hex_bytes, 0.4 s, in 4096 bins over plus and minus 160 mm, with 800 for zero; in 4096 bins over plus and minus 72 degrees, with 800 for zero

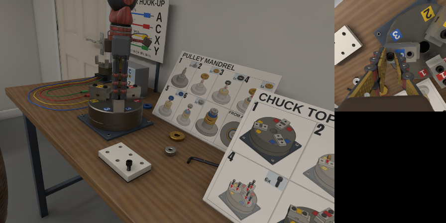R -130 253 688, 0 100 -1, -26 1 97, 17. Camera 408, 5 41 91, 99 -11 0

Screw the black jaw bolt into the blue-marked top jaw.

8038008007FE8027CCFF2
